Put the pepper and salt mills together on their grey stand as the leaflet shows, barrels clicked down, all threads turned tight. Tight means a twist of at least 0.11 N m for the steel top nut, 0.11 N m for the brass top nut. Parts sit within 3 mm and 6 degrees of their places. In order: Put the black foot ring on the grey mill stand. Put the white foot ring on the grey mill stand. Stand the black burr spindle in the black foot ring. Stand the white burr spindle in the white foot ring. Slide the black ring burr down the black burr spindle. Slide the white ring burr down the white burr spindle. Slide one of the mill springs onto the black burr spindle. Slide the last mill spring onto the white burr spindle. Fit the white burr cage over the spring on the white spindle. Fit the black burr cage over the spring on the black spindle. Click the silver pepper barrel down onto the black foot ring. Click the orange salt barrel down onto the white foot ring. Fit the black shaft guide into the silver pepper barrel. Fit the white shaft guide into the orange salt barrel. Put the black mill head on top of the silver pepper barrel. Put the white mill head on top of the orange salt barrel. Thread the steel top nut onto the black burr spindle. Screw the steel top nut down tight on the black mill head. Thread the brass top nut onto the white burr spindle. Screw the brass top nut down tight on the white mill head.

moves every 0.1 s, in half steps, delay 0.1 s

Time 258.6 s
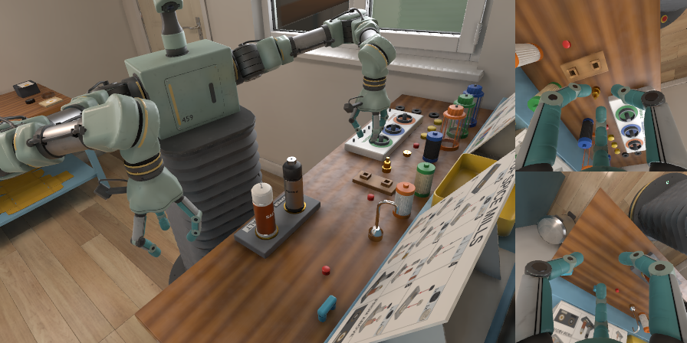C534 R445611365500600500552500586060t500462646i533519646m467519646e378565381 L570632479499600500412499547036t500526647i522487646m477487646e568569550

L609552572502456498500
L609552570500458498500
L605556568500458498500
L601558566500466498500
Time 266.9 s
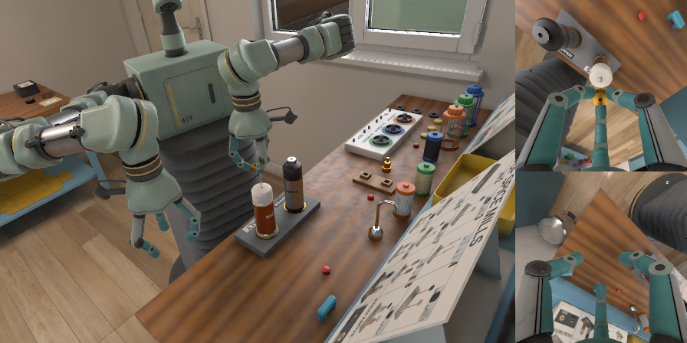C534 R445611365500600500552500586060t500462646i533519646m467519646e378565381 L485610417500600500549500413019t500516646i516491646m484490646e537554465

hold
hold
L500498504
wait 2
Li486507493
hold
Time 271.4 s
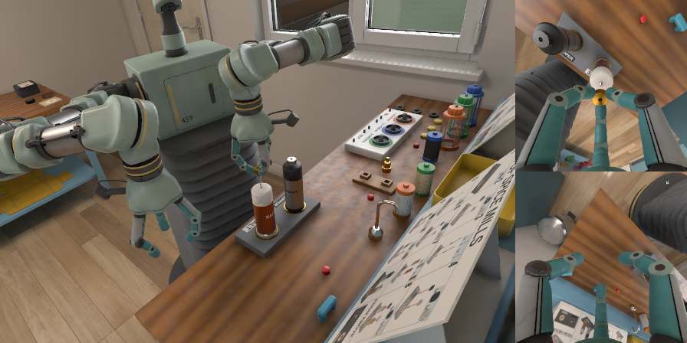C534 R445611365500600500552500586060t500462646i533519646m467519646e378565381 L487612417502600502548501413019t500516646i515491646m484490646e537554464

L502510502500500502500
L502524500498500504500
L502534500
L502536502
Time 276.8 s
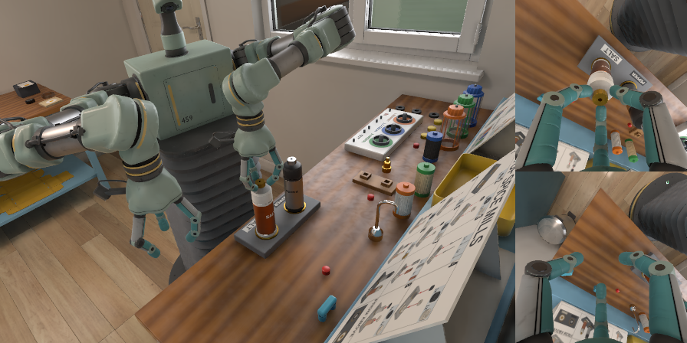C534 R445611365500600500552500586060t500462646i533519646m467519646e378565381 L487622418501600499446501584031t500523646i520488647m480488646e536550466

L500498502500352500500
L500496502500350500500
L500498502500350500500
L500498504498350500500
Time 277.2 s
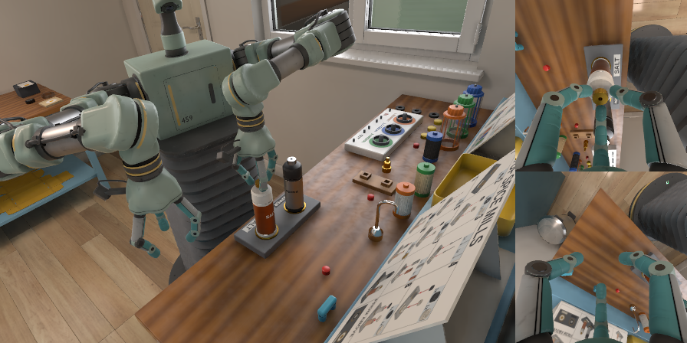C534 R445611365500600500552500586060t500462646i533519646m467519646e378565381 L487622418501600501401501516031t500523646i520488647m480488646e537552465

L502498504498350500500
L502498504498352500500
L500498504500352500500e508526496
L500498502500352500500
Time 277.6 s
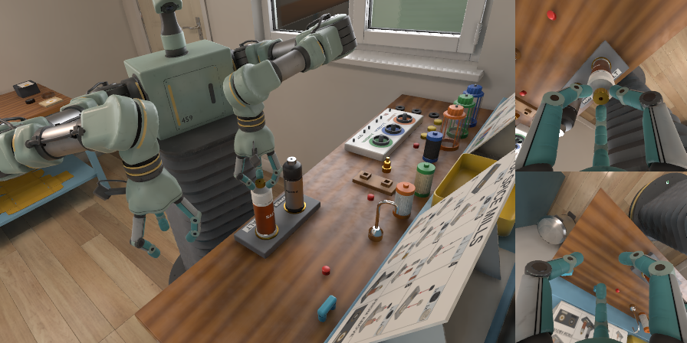C534 R445611365500600500552500586060t500462646i533519646m467519646e378565381 L487622418500600501422501437031t500523646i520488647m480488646e538555465

L500498502500350500500
L500498502500350500500
L500498504500350500500
L500498504500350500500
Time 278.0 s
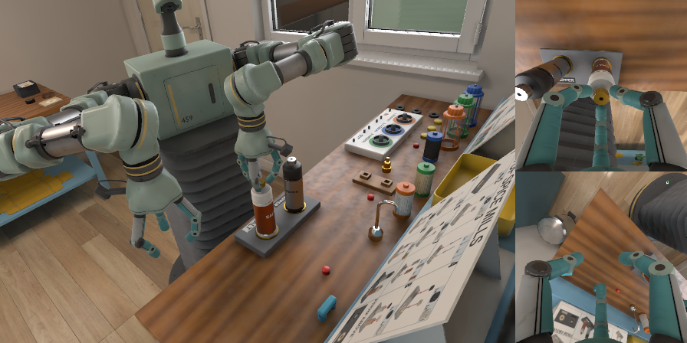C534 R445611365500600500552500586060t500462646i533519646m467519646e378565381 L487622417500600501494501400031t500523646i520488647m480488646e539559464

L502496504500352498500e506534494
L500498502500352498500
L500498502500352498500
L500498502498350500500
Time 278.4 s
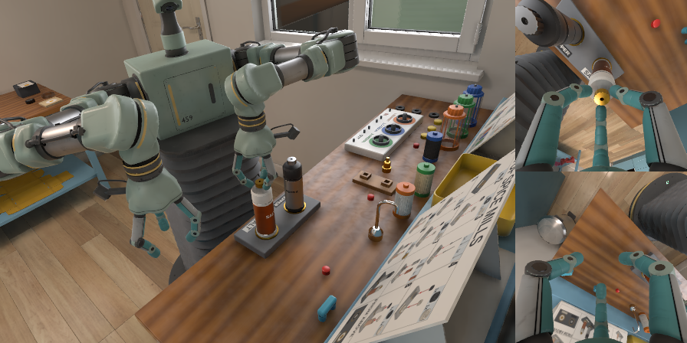C534 R445611365500600500552500586060t500462646i533519646m467519646e378565381 L487622418500600501570501429031t500523646i520488647m480488646e540563464

L500498502498350500500
L500498504500350500500
L500498504500350500500
L500498502500376500500
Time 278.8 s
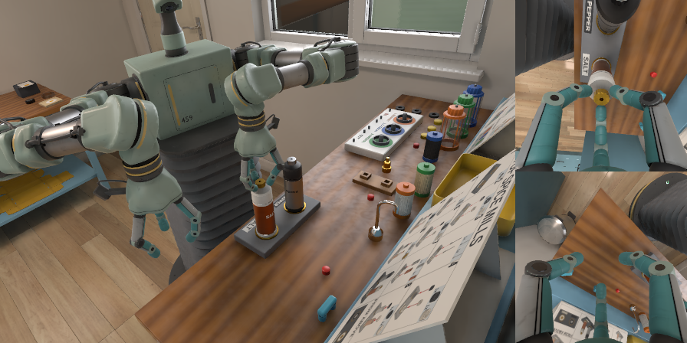C534 R445611365500600500552500586060t500462646i533519646m467519646e378565381 L487622417500600500600500505031t500523646i520488647m480488646e540568463

L500498502500420500500
hold
hold
hold
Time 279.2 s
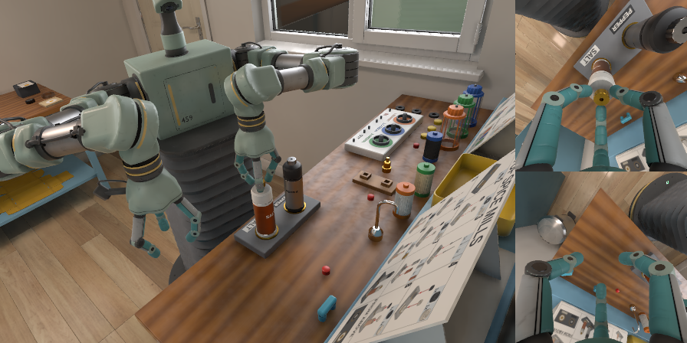C534 R445612365500600500552500586060t500462646i533519646m467519646e378565381 L486622417500600500582500557031t500523646i520488647m480488646e540572462

hold
L502496504t500496500i496502500m503502500
Li496503500m504503500
Lt500496500i496503500
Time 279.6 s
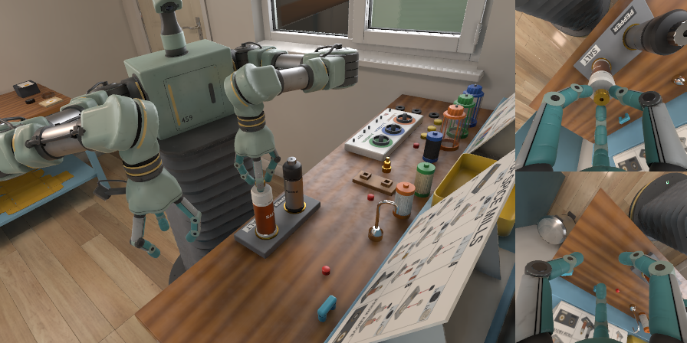C534 R445611365500600500552500586060t500462646i533519646m467519646e378565381 L486622417500600500582500557028t500521646i519489647m481489646e540572462

Lt500496500i496503500m504502500
Lt500496500i495503500m504502500
L502498502500508500500t500499500i497501499m502501499
L502500502500546500500t500495497i493504496m507504496
L500500502500590500500t500491495i488507492m512507493
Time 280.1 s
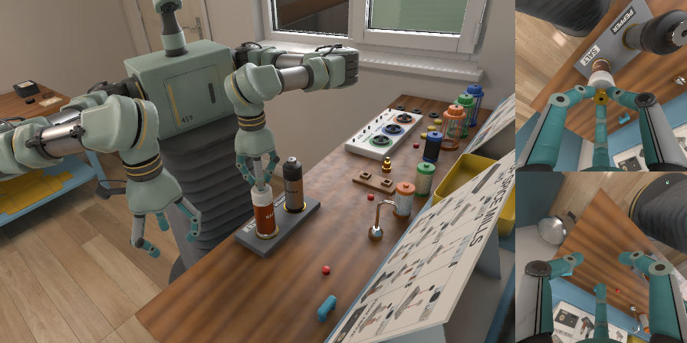C534 R445611365500600500552500586060t500462646i533519646m467519646e378565381 L487621417500600500583500556021t500518647i516491648m483490647e540572462

L500500504500626500500t500489494i487508492m514508492
L500498504500642500500t500490495m513507493
L500498504500646500500i489509494
L500498504500648500500i490509494
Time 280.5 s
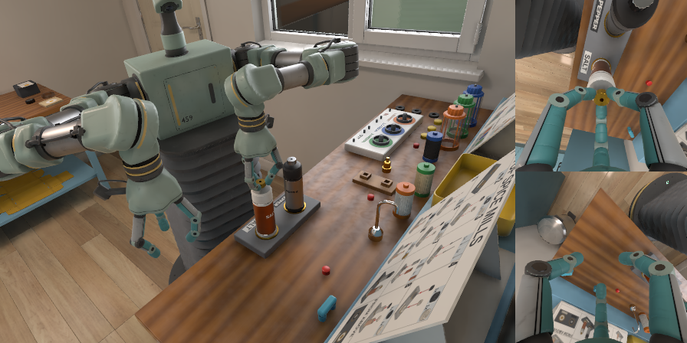C534 R445611365500600500552500586060t500462646i533519646m467519646e378565381 L487622417500600500600500501018t500517646i513491646m484491646e540568463

L500496502500648500500
L500498502500648500500
L500498502500648500500
L500498504500648502500
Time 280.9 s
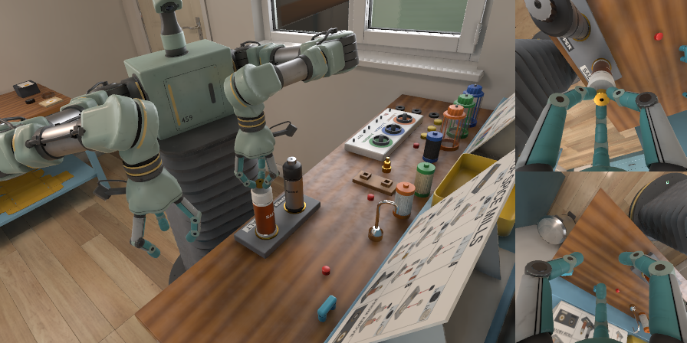C534 R445611365500600500552500586060t500462646i533519646m467519646e378565381 L487622417500600500568500427019t500518646i514491646m485491646e539562463

L500496504500648502500
L500498504500650502500
L500496504500650500500
L500498504498650500500
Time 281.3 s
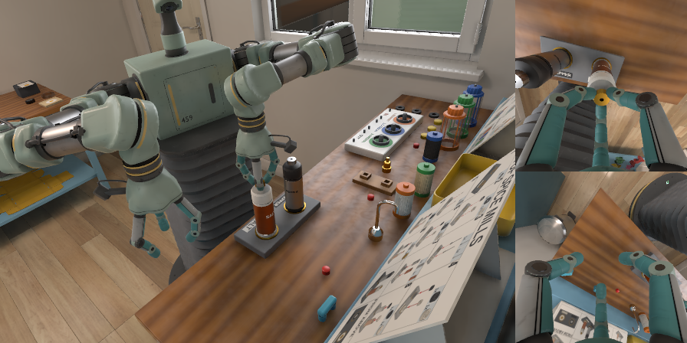C534 R445611365500600500552500586060t500462646i533519646m467519646e378565381 L487622417500600501492501400019t500518646i514491646m485491646e539558464

L500498504498648500500
L500498502500648500500e496492500
L500498502500648500500i490510494m512507494
L500498502500648500500
